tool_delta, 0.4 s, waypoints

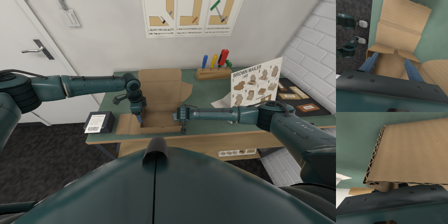R 90 561 417, 10 83 55, -97 20 -13, 24. L -149 486 374, 0 100 0, -12 0 99, 73. Base. Head -4 51. Camera 586, 0 78 63, 100 0 0

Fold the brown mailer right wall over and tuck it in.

R501496501505498505499 L523505490501500473463
